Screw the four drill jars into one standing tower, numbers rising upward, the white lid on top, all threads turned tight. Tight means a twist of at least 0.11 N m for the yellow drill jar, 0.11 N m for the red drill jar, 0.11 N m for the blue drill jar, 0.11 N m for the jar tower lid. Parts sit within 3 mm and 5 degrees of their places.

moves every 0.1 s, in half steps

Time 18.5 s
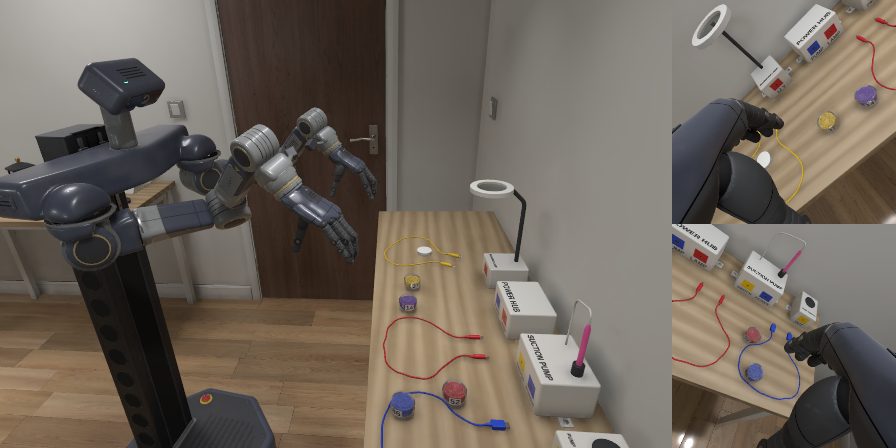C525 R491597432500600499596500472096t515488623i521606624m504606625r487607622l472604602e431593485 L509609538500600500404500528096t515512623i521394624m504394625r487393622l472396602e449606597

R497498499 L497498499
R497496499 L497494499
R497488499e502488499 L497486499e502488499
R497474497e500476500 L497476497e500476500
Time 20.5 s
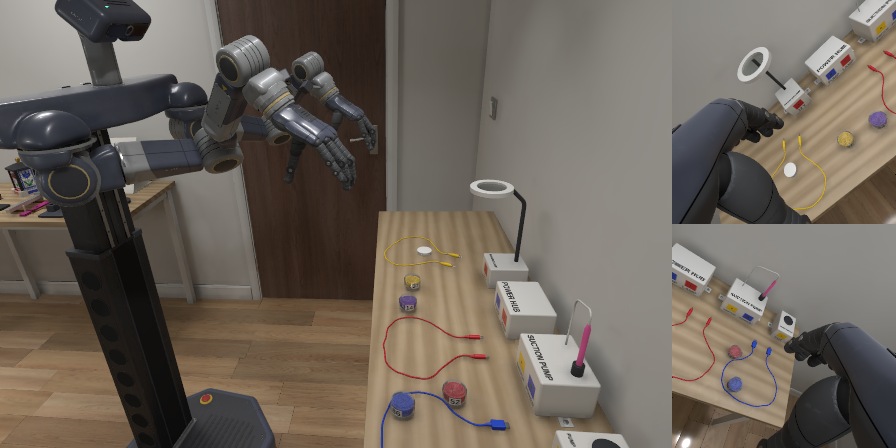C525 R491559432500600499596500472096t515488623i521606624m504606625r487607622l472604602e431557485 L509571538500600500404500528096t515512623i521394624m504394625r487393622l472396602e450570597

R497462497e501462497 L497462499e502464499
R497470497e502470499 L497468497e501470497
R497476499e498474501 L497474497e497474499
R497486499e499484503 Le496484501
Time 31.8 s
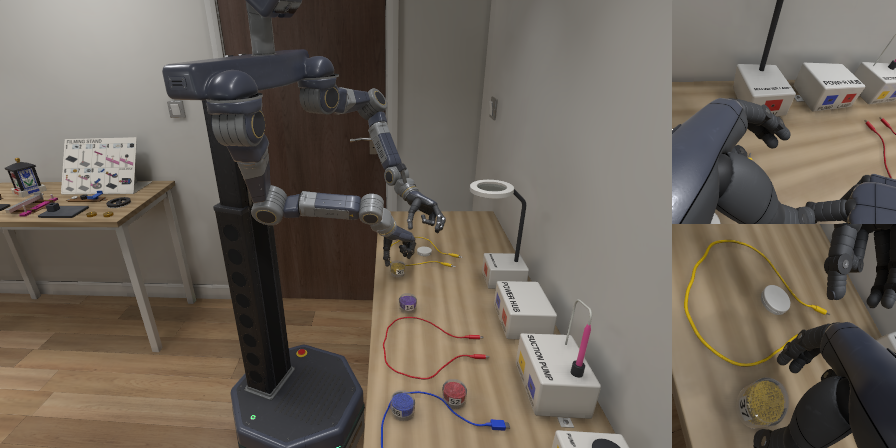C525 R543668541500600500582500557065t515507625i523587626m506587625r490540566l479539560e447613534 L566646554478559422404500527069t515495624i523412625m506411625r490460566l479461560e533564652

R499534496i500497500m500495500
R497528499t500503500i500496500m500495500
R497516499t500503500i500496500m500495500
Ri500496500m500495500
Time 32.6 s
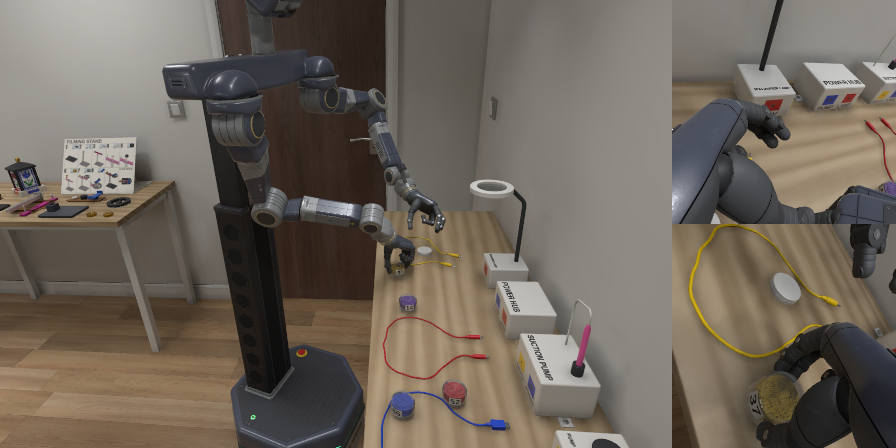C525 R543674540500600500582500557047t515513625i523576626m506575626r490540566l479539560e447614533 L566646554478559422404500527069t515495624i523412625m506411625r490460566l479461560e533564652

Rt500499500i500494500m501500500
Ri500497500
Rt500512498i500495499m500494498r500500499l500500499
Rt502525496i499491498m499488497r500500497l500500497
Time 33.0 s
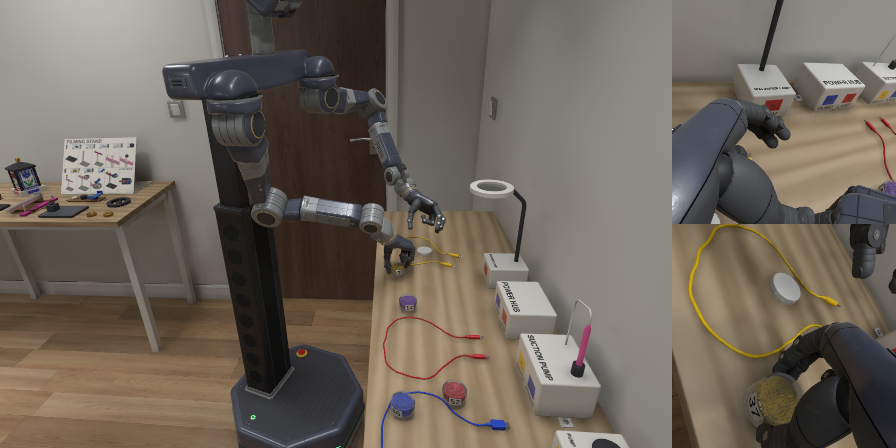C525 R543674540500600500582500557045t515513625i524572626m507574625r490540566l479539560e447614533 L566646554478559422404500527069t515495624i523412625m506411625r490460566l479461560e533564652

R497496499500498500500t503532492i499487496m499485495
R497484499500486500500t502530493i498486496r500500497l501500497
R499470496500470500500t502531493i498484496m500484495r500500497 L497500497
R498464477500452500500r500500497l501501498e547496495 L491502488
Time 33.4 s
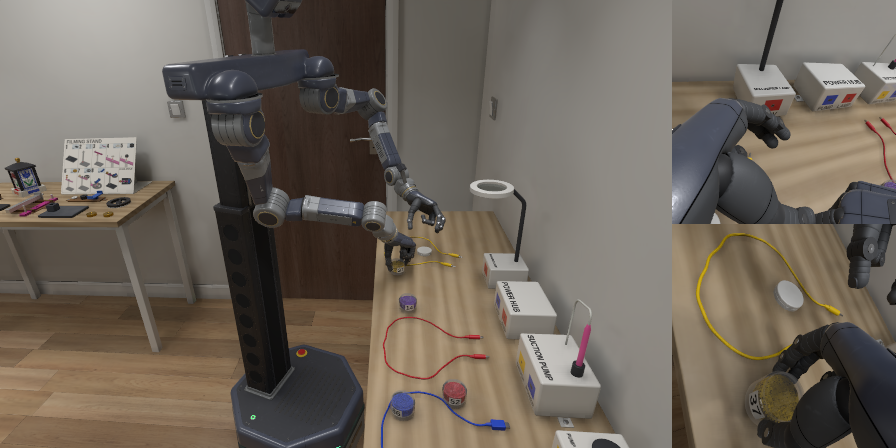C525 R543671540500600500575500566042t515515624i523572625m506573625r490540562l479539556e450614532 L566646554478559422404500527069t515495624i523412625m506411625r490460566l479461560e533564652

R499462456502438499500r500500497l500500498e571490491 L487508477e474540505
R499470432500426500500e592484479 L483512466e465558502
R498478418500416500500r500500497l500500498e608478465 L480516458e464564496
R496482408500412500500e612472451 L477518455e462570490
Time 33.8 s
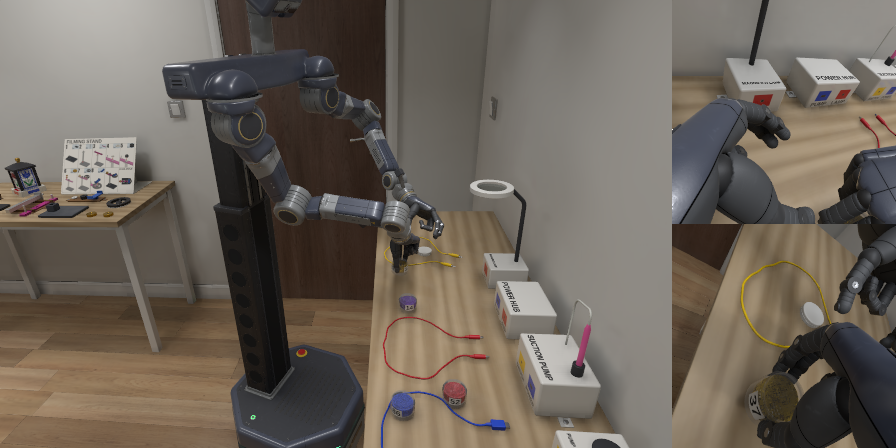C525 R543665527500600500530500595042t515515625i524572625m506572625r491540559l479540554e468611528 L563649547478559422404499527069t515495624i523412625m506411625r490460566l479461560e526576652

R497484405500410500500e607466437 L476516453e457574486
R499484404500408500500r499501499l500501498e597462428 L475516454501500497500e450574480
R497484405500410500500e584458422 L475518454
R496488414498420501500 L476518453
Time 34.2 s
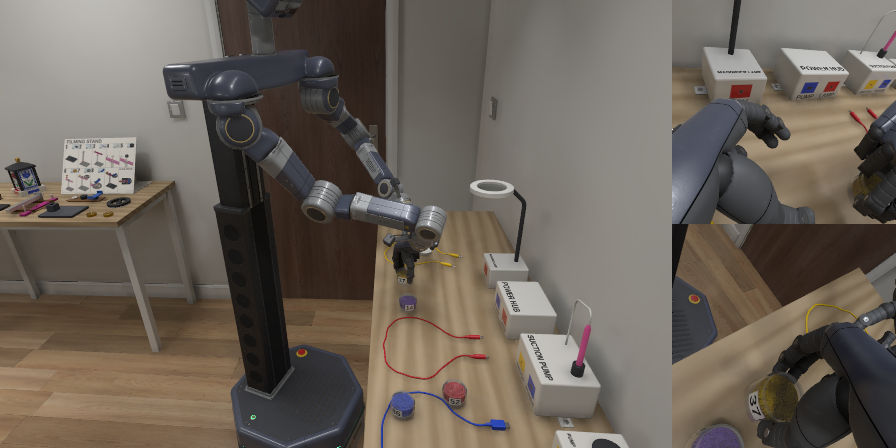C525 R544661506501600501463500593042t515515625i524572625m506572625r490541557l479541552e489604513 L558654537478559422404500527069t515495624i523412625m506411625r490460566l479461560e515592648

R497494427498432501500r500501499l500501499 L476516453
R497502450500448500500 L479514459
R496506472500466500500 L481512466
R498506488498482501500r500502499 L485510476
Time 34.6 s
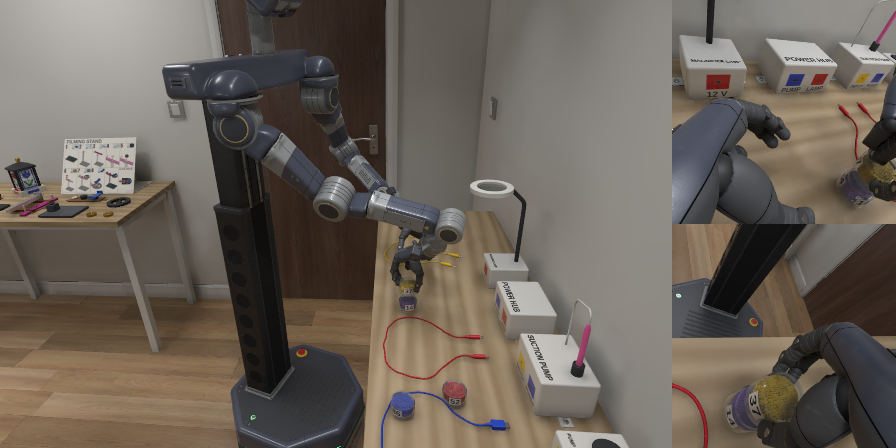C525 R543662495500600501429499571042t515515625i524572625m506572625r490542556l478542551e496598503 L554657527478559422404500527069t515495624i523412625m506411625r490460566l479461560e504605640

R499502496 L489506483
hold
L497500497
hold
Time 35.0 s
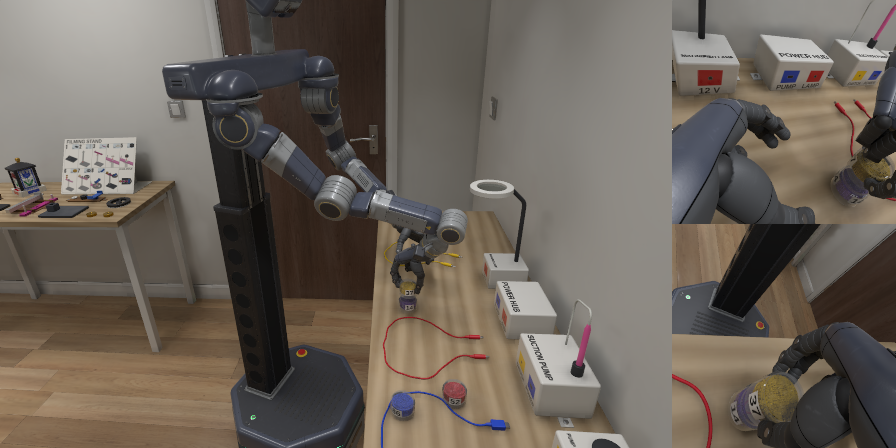C525 R543662494500600500427500569042t515515625i524572625m506572625r490543556l478542551e496598502 L553658525478559422404500527069t515495624i523412625m506411625r490460566l479461560e502607637

L497498499
hold
hold
hold
R498498501
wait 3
R496506499501500497500
R496514499
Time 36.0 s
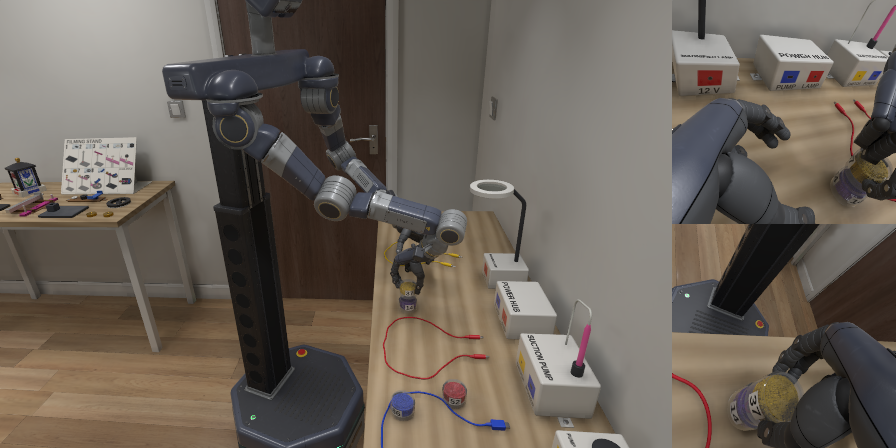C525 R543663494500600500427500569042t515515625i524572625m506572625r490543556l478542551e496598502 L553658525478559422404500527069t515495624i523412625m506411625r490460566l479461560e502607637

R496516499
R497512499
R497510499
R497506499500506500500
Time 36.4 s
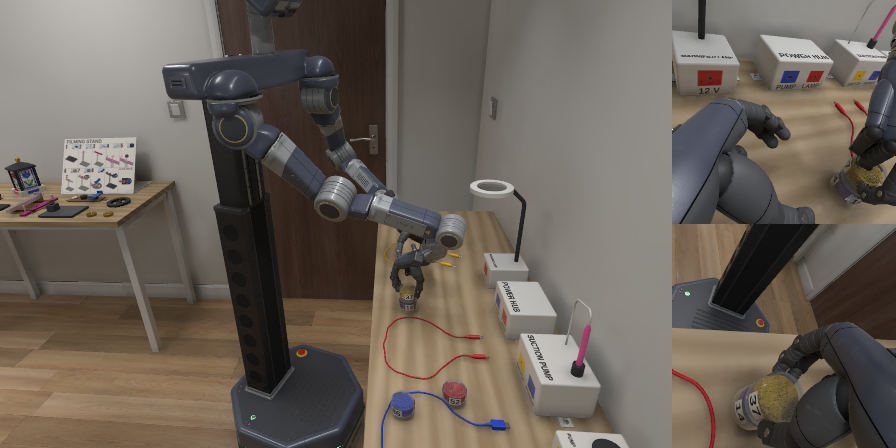C525 R543666494500600500428500569042t515515625i524572625m506572625r490543556l478542551e496598502 L553658525478559422404500527069t515495624i523412625m506411625r490460566l479461560e502607637

R498504501500532500500
R498504501500564500500
R501504502500588500500
R501504502500604500500e456538542
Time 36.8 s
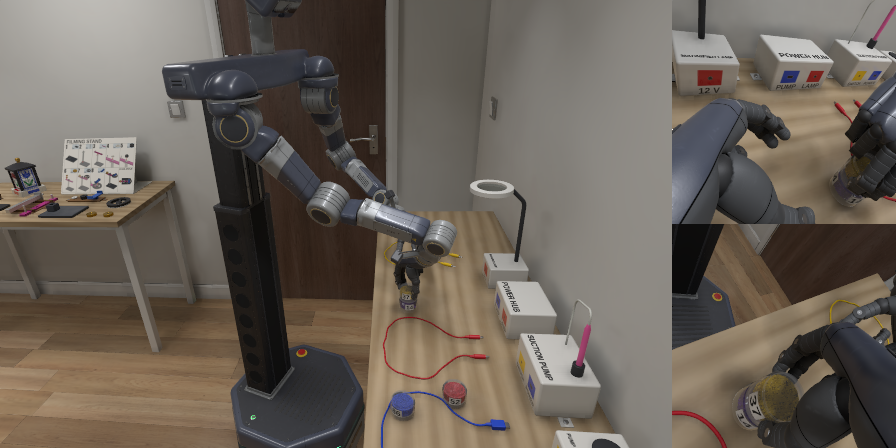C525 R544666495500600500471500596042t515515625i524572625m506572625r490543556l478542551e492602504 L553658525478559422404500527069t515495624i523412625m506411625r490460566l479461560e502607637

R500504500500610500500
R497504499500610500500
R497506499500610500500e428534558
R499506496502612499500
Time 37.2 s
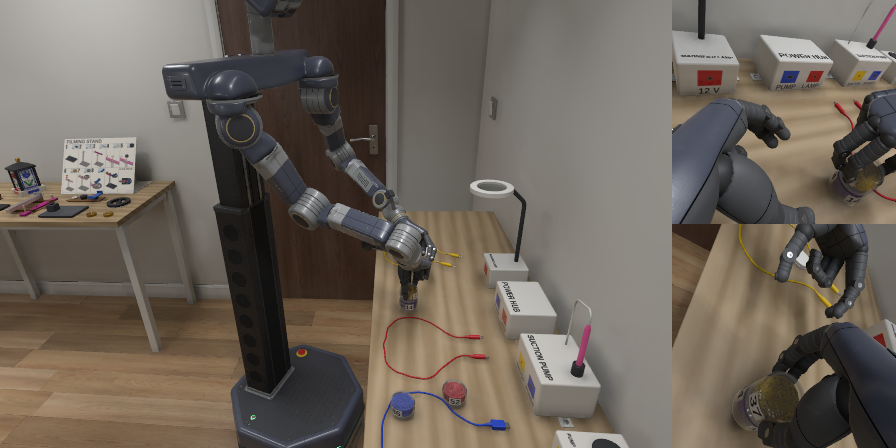C525 R545666495501600500551500586042t515515625i524572625m506572625r490543556l478542551e478610516 L553658525478559422404500527069t515495624i523412625m506411625r490460566l479461560e502607637

R497506497503610501500e412526556
R496506495501606502500
R495506493500606500500e417508554
R497504492500606500500e443486572
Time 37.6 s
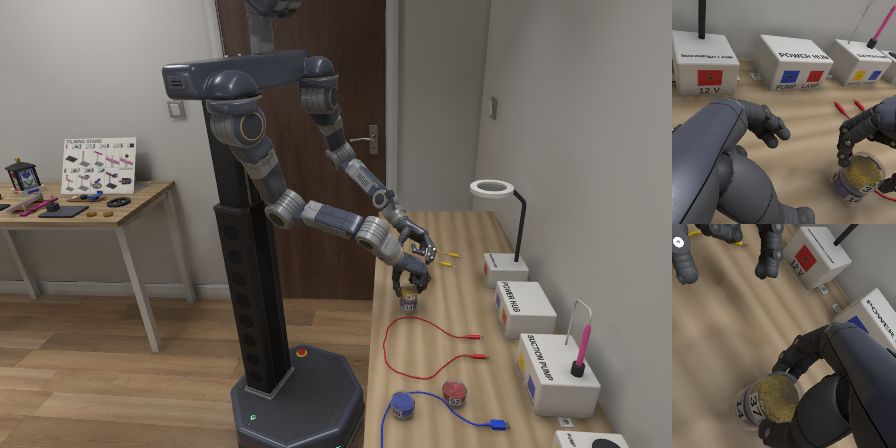C525 R545666494501600500595499532042t514515624i524572625m506572625r490543556l478542551e460614528 L553658525478559422404500527069t515495624i523412625m506411625r490460566l479461560e502607637

R497504491500606500500e479456595
R495506493500604500500t504531492e518424613
R492506496501588502500e542408604
R491506499501566502500
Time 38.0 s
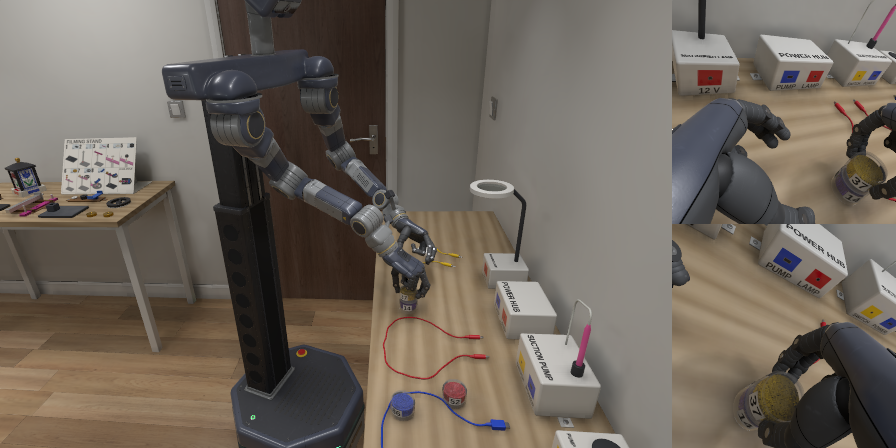C525 R545666493501600501591499460042t515515624i524572625m506572625r490543556l478542551e461600549 L553658525478559422404500527069t515495624i523412625m506411625r490460566l479461560e502607637

R491506499499556503500
R491506499499552503500
R492506501501550502500e558422524
R494506502503548501500e535454508
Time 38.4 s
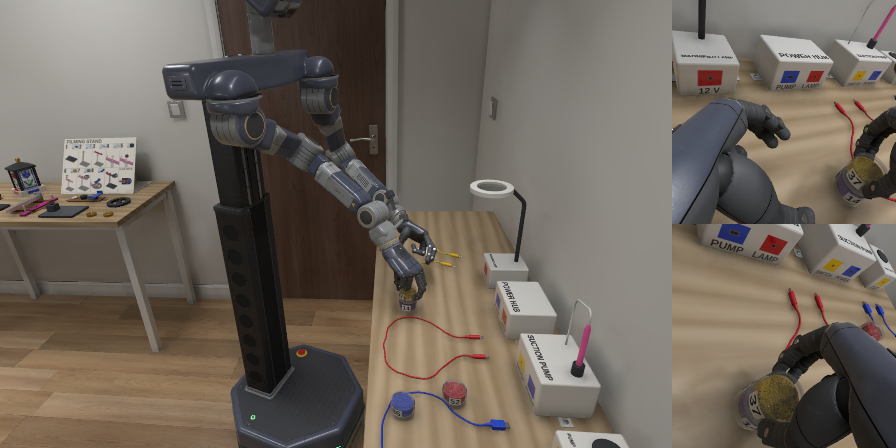C525 R545666493501600500565500424042t515515624i524572625m506572625r490543556l478542551e474581559 L553658525478559422404500527069t515495624i523412625m506411625r490460566l479461560e502607637

R494506502503548501500
R494506500501550502500
R494506500500550500500e486538486
R494506500500564500500e490552472
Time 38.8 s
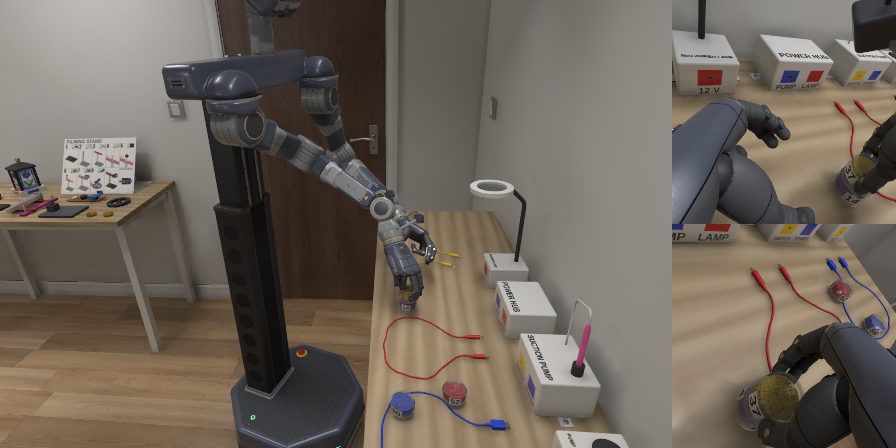C525 R544666493501600500533500406042t515515624i524572625m506572625r490543556l478542551e474583558 L553658525478559422404500527069t515495624i523412625m506411625r490460566l479461560e502607637

R494506500503586501500
R493506498501594502500
R493506498501586502500
R494504500501562502500
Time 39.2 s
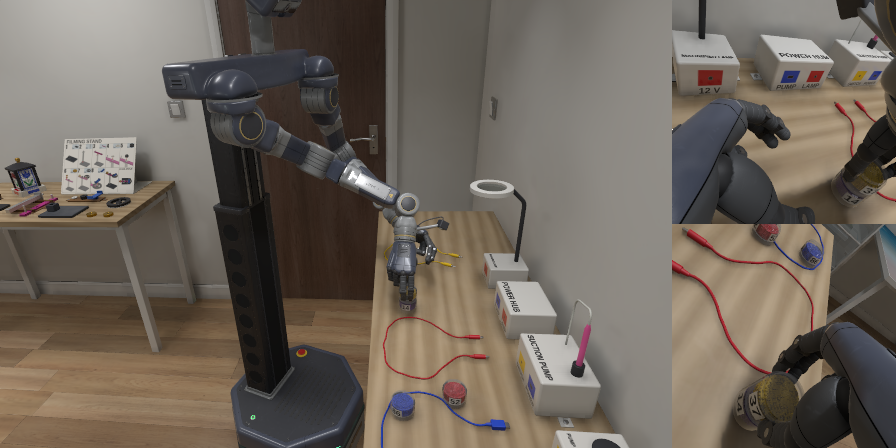C525 R544666493501600500476500403042t515515624i524572625m506572625r490543556l478542551e483585550 L553658525478559422404500527069t515495624i523412625m506411625r490460566l479461560e502607637

R494504500500530500500
hold
R494504500502502499500
hold
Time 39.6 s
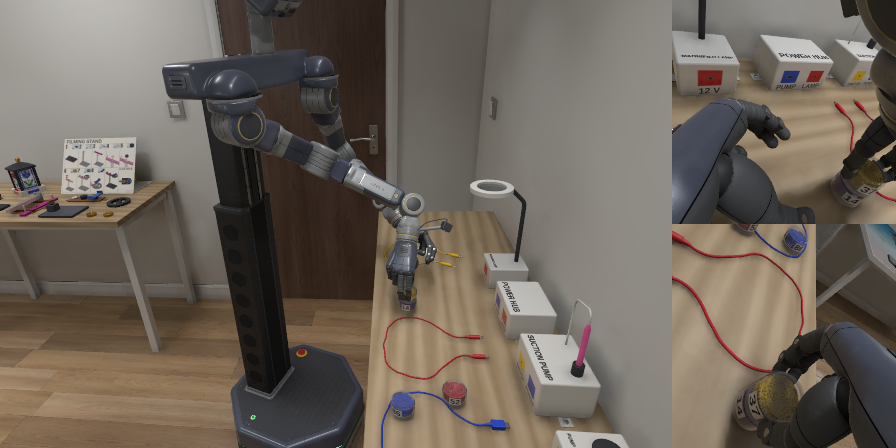C525 R544666493501600500464500407042t516515624i524572625m506572625r490543556l478542551e486585547 L553658525478559422404500527069t515495624i523412625m506411625r490460566l479461560e502607637

Rt501516498i499492499m500492498
R496504499501498502500t499500500i500499500m500499500
R496504499501494502500t500499500i500501500m500501500
R496502499502492499500t500498500i500503500m500503500
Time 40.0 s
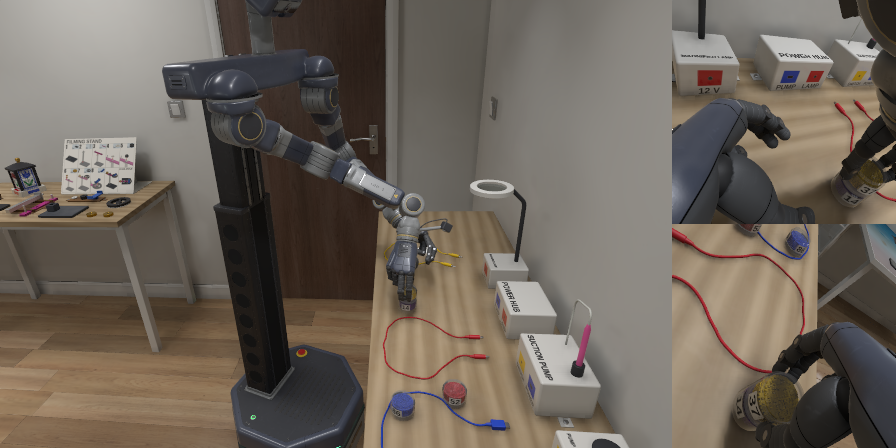C525 R544666493500600500466500406046t516512624i524573626m506573625r490543556l478542551e485585547 L553658525478559422404500527069t515495624i523412625m506411625r490460566l479461560e502607637

R496488499502486499500t500497500i500504500m500504500
R496464499500474500500t499494500i500509500m500509500r500499502l500499501e478486532
R498454484500458500500t499492500i500513500m500513500r500496504l501498505e474484535
R502464454501440502500t499496500i500510500m500510500r500499505l500499504e480494520
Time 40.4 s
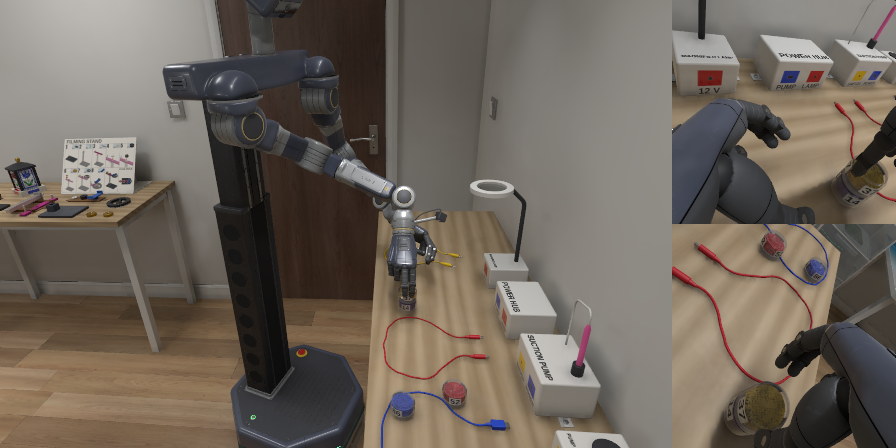C525 R544659490500600501491501400065t515505625i524585626m506585625r490541559l478540554e481583553 L553658525478559422404500527069t515495624i523412625m506411625r490460566l479461560e502607637

R508482429499432504500t500499500r500499503l501498504e496500501
R510496417495430510500r500501504l500499504e520502484
R513504412495430515500l501499504 L499500496
R512506417493430515500r500501503 L496504489
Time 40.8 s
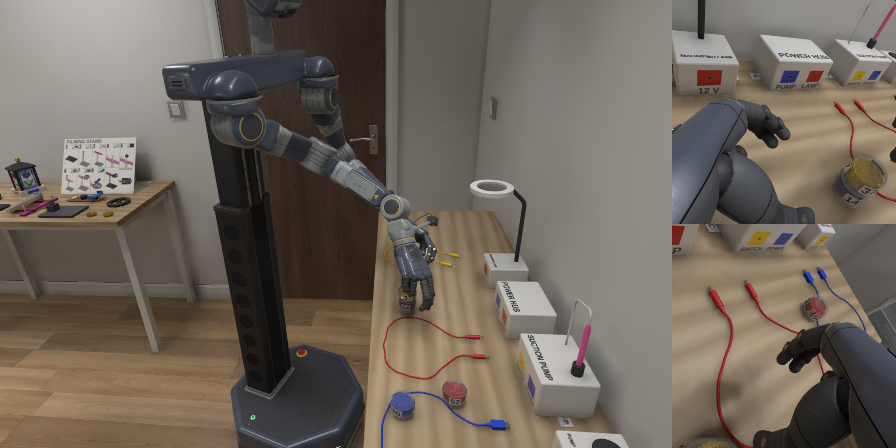C525 R547659472492600496542500409067t515505624i524588626m506588625r490541563l479539558e484583551 L553658525478559422404500527069t515495624i523412625m506411625r490460566l479461560e501608637

R511504419490434514500r500500502e524526455 L491510482
R509504420490434512500e498568441 L488516474
R510506417489430510500r500499501e478592423 L485522459
R510508416486428509500e478586412 L483528447
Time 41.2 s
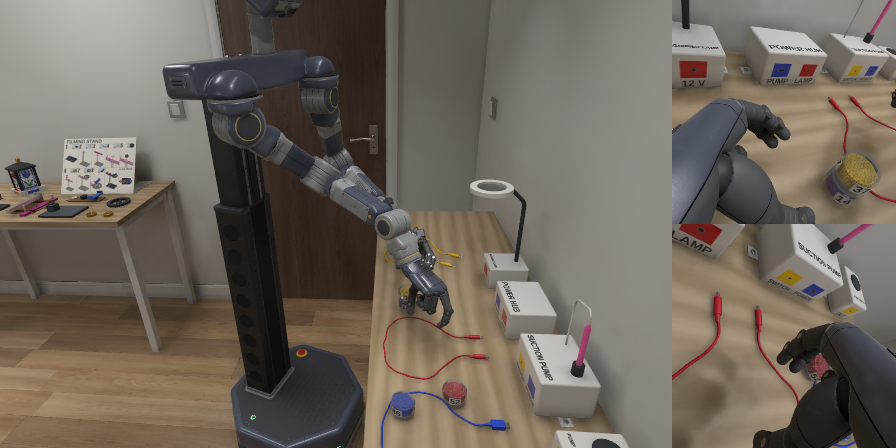C525 R549659454488598482581499442067t515506625i524588626m506588625r490541565l479539559e486594538 L551662517478559422404500527069t515495624i523412625m506411625r490460566l479461560e499612630

R511510413484424508500r500499501 L481534441500500500500
R511510407483418506500 L482536439
R511512407486418503500e502540378 L480532439
R507512410494422500500e523510377 L483528447500498500500
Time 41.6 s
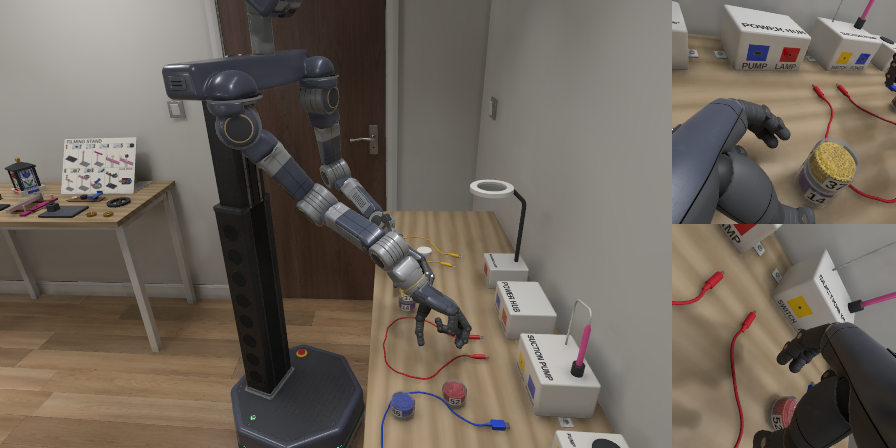C525 R552661435497594467599500490067t515506625i524588626m506588625r490540566l479539559e484607515 L548669505478559422404500527069t515495624i523412625m506411625r490460566l479461560e496618617

R506510412497424499500e541482368 L485524454
R506510417499430498500e536466361 L486520462
R506512423501436497500 L488516468
R501518444499450498500 L492512477
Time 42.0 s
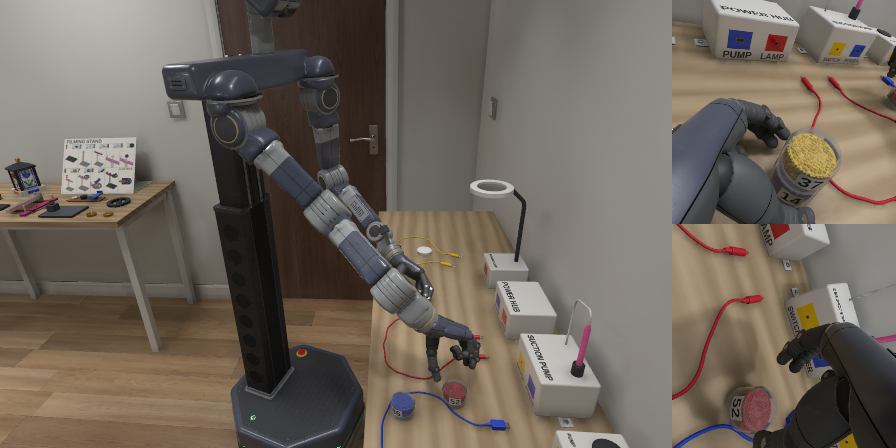C525 R555664415516594470589500545067t515506625i524588626m506588625r490540566l479539559e491600485 L545675496478559422404500527069t515495624i523412625m506411625r490460566l479461560e494620607

R497520469499464498500 L493508486
R497512491500480500500 L495502493
hold
hold
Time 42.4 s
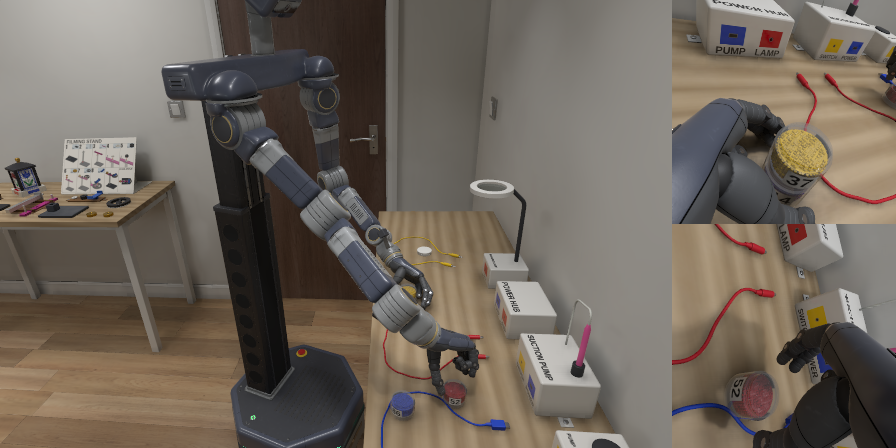C525 R555667412520594472583499556067t515506625i524588626m506588625r490540566l479539559e491596473 L545676494479559422404500526069t515495624i523412625m506411625r490460566l479461560e493621605

hold
R499500503
hold
L498498505
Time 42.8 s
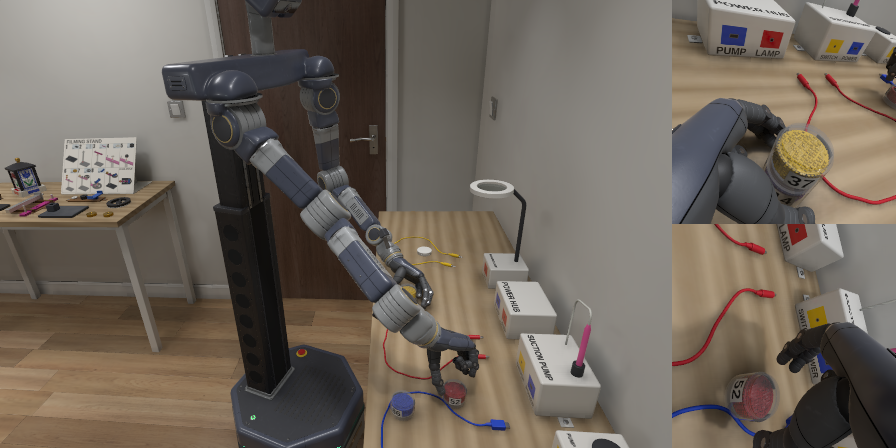C525 R555667413520594472583499556067t515506625i524588626m506588625r490540566l479539559e491596473 L545676494479559422404500526069t515495624i523412625m506411625r490460566l479461560e493621605

hold
hold
hold
R498514505t500502500i500499500m500497500 L499498504t500498500i500503500m500502500
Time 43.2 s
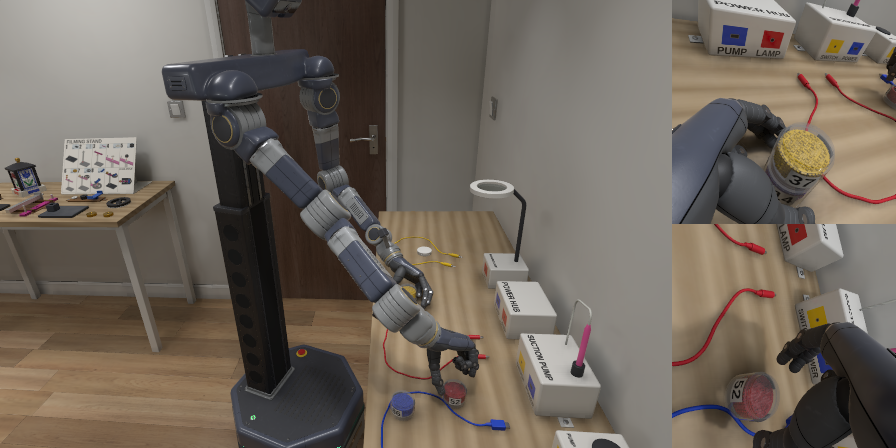C525 R555667413520594472583499556067t515506625i524588626m506588625r490540566l479539559e491596473 L545675494479559422404500526068t515495624i523412625m506411625r490460566l479461560e493621605

R498530505t500505500i500496500m500495500 Lt500495500i500505500m500505500
R497534503m500495500 L499498503498502501500i500505500
R498526501t500504500i500496500m500495500 Lt500496500i500505500m501505500
R499512503t500504500i500496500m500495500 Lt500496500i500505500m501505500
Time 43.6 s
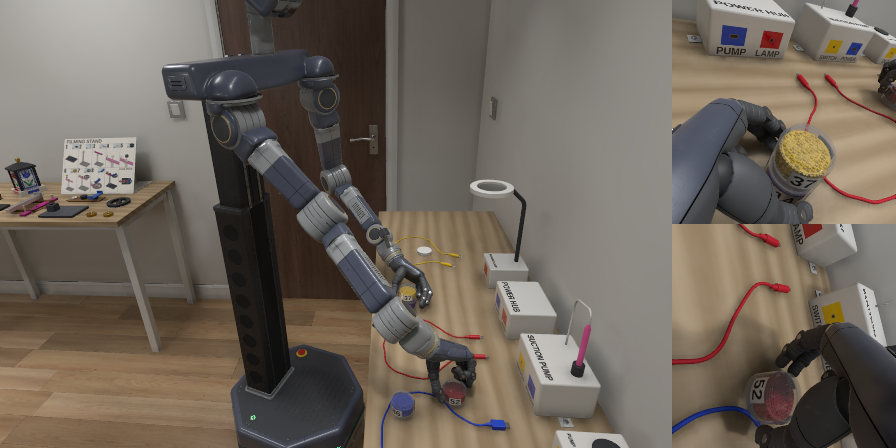C525 R555674413519594472583499556056t515511625i524583626m506581625r490540566l479539559e489596470 L545675494478558422404500527057t515490624i523418625m506417625r490460566l479461560e496620606

Rt500504500i500495500m500495500 Lt500496500i500505500m500505500
Rt500504500i500495500m500495500 Lt500496500i500505500m500505500
Rt500504500i500495500m500495500 Lt500496500i500505500m500505500
Rt500504500i500494500m500495500 Lt500496500i500505500m500505500
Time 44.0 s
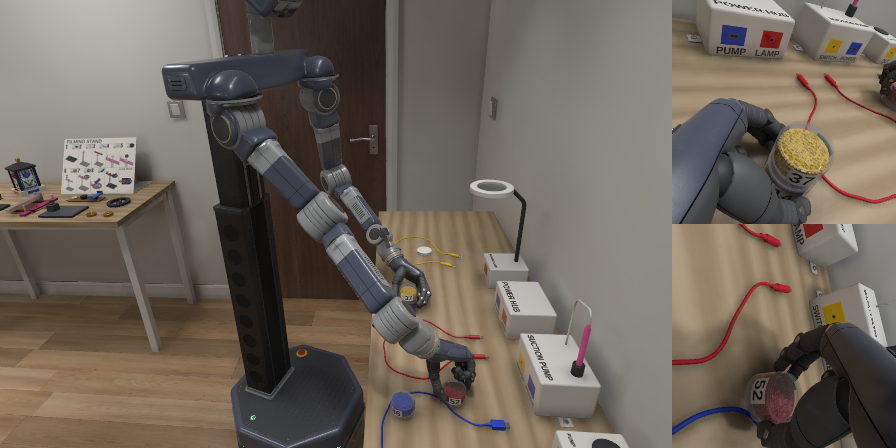C525 R555674413520594472583499556047t515515625i524577626m506576626r490540566l479539559e489596470 L545675494478558422404500527047t515486625i523424625m506423625r490460566l479461560e496620606

Rt500499500i500494500m500500499 Lt500501500i500501500m500505500
R498498501i500494500m500501500 Lt500494499i500502499m500502499l500500499
Rt500507499i499497499m500496499 Lt501482497i499507499m500506498r500500497l500500498
Rt501520497i499493498m500490498r500500498l500501498 Lt502471494i499512498m499511497l501500497
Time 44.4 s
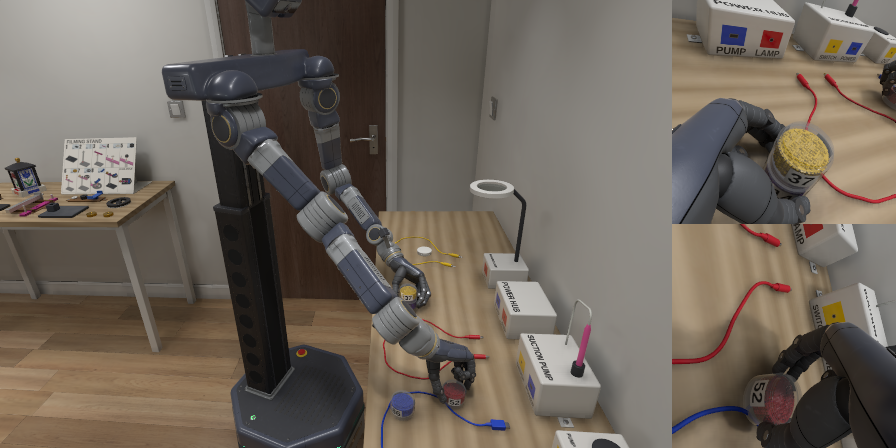C525 R555674413519594472583499556046t515513625i524573626m506575625r490540566l479539559e489596470 L545675494478558422404500527045t515485624i523425625m507424625r490460565l479461559e496620606

Rt502530493i498488497m500486496r500500497l500500497 Lt502471493i499514497m499513496r500500497
Rt502530493i498486497m499486496l501500497 Lt502471493i499516497m499515496r500500497l501500497
Rt502530493i498485497m499485496r500500497l501501498 Lr500500497
Rr500500497l501501498 Lr500500497l500500498
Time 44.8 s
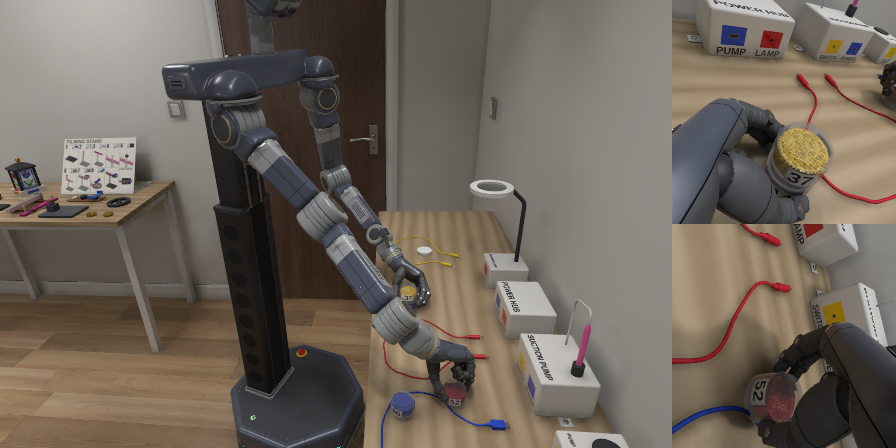C525 R555674413519594472583499556042t515516624i523573625m506574625r491540562l479540556e489596470 L545675494478558422404500527043t515484624i524426625m506425625r490460561l479461555e496620606

R499496504l500500498 Lt503471493r500500497l500500498
Rr500500497l500500498
Lr500499497l500499498
Rr499501497l500501498
hold
Lr499499499l500499499
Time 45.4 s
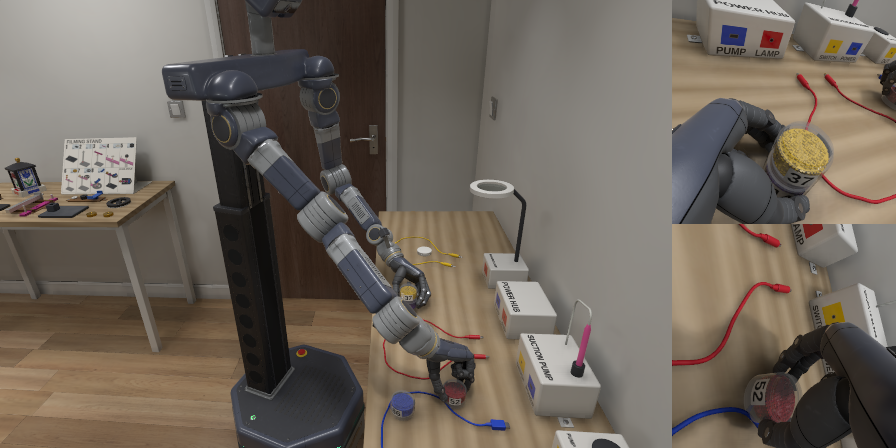C525 R555674413520594472583499556042t515516624i523573626m506574625r490541558l479541552e489596470 L545675494478558422404500527043t515484624i524426625m506425625r490459557l479460552e496620606

Rr500501499l500501499e490508497
Re481514494
Re478514491 Lr500498499l500499499
Rr500501499e479510489
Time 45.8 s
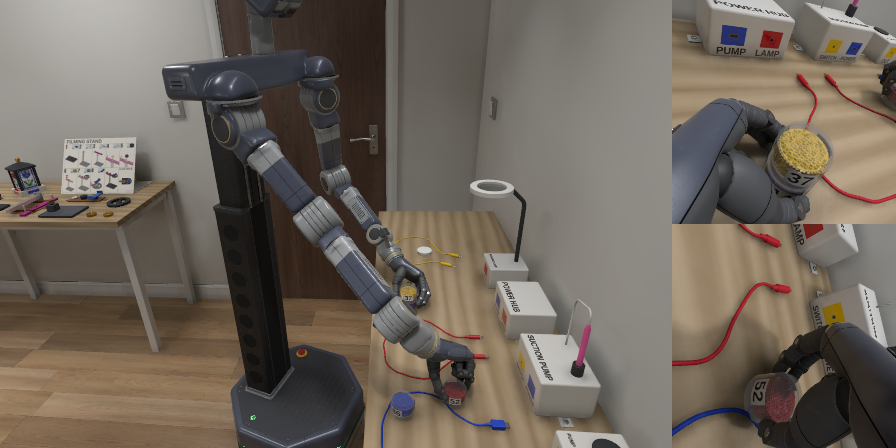C525 R555674413519594472583500556042t515516624i523573626m506574625r490541557l478542551e486599469 L545675494478558422404500527043t515484624i524426625m506425625r490458556l478459551e496621606

Re479510489
Re479508489
Re480506486
Re480504486
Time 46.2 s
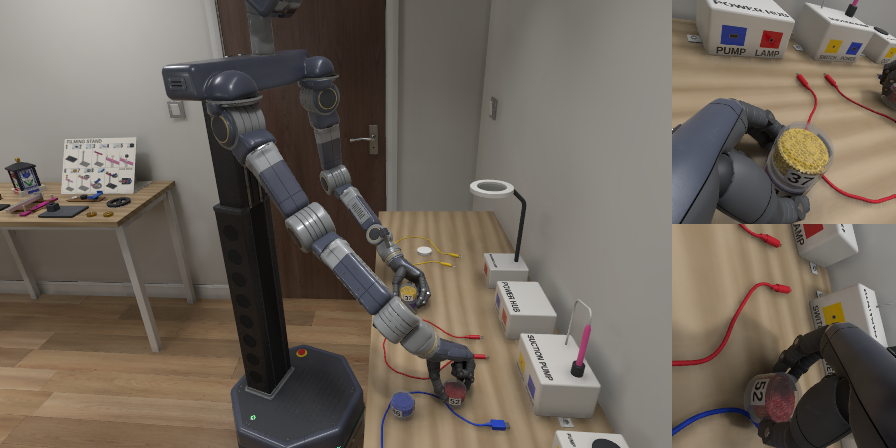C525 R555674413519594472583500556042t515516624i523573626m506574625r490542556l478542551e481601467 L545675494478558422404500527043t515484624i524426625m506425625r490457556l478458551e496620606

Re480504486
Re481502483
R499496503e481500483
Re483498483
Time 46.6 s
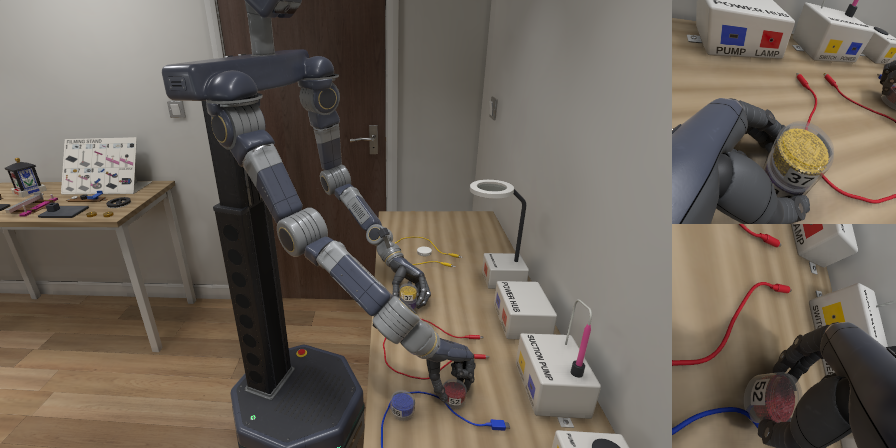C525 R555674413519594472583500556042t515516624i523573626m506574625r490542556l478542551e477602464 L545675494478558422404500527043t515484624i524426625m506425625r490457556l478458551e496620606

Re483496483
Re484496480
Re484494480
Re487494481
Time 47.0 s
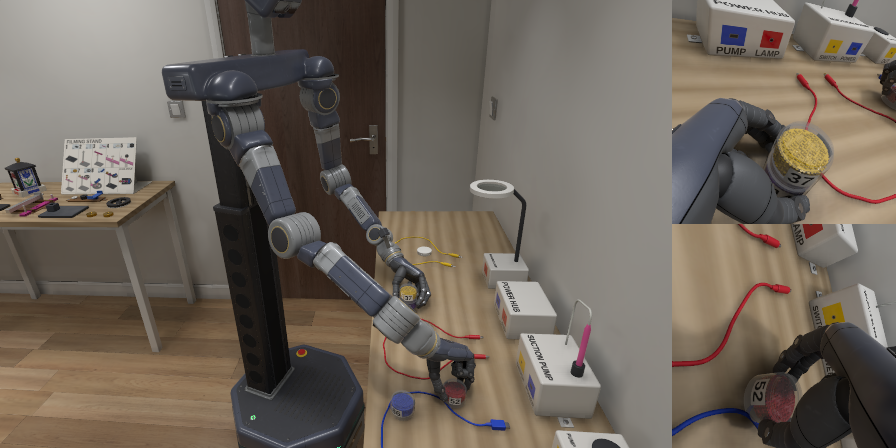C525 R555674413519594472583500556042t515516624i523573626m506573625r490542556l478542551e472602460 L545675494478558422404500527043t515484624i524426625m506425625r490457556l478458551e496620606

Re489492481
Re489490481
R499498503e489488481
Re491488480
